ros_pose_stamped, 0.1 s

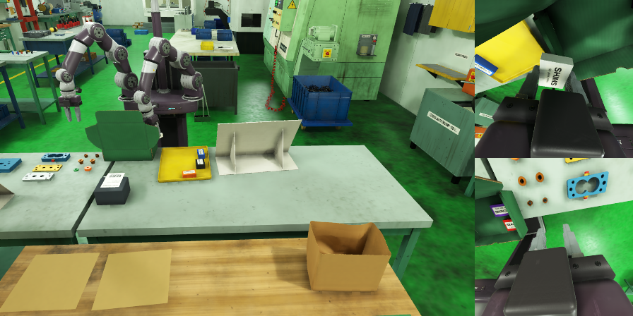R 324 -419 1061, 6 0 -100, 0 -100 0, 36. L 329 -16 970, -17 13 -98, -60 -80 -1, 54. Base. Camera 1906 307 1695, -87 8 -49, 8 100 2
right_pose: {position: {x: 0.3240, y: -0.4190, z: 1.0613}, orientation: {x: 1.000, y: -0.002, z: 0.028, w: 0.000}}
right_gripper: {position: 0.0364}
left_pose: {position: {x: 0.3289, y: -0.0157, z: 0.9700}, orientation: {x: -0.943, y: 0.314, z: 0.101, w: 0.037}}
left_gripper: {position: 0.0543}
base: {forward: 0.0000, left: 0.0000, turn_left: 0.000}

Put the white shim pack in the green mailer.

right_pose: {position: {x: 0.3239, y: -0.4189, z: 1.0612}, orientation: {x: 1.000, y: -0.002, z: 0.027, w: 0.000}}
left_pose: {position: {x: 0.3142, y: -0.0773, z: 0.9702}, orientation: {x: -0.857, y: 0.503, z: 0.092, w: 0.053}}
left_gripper: {position: 0.0446}
base: {forward: 0.0000, left: 0.0001, turn_left: 0.000}
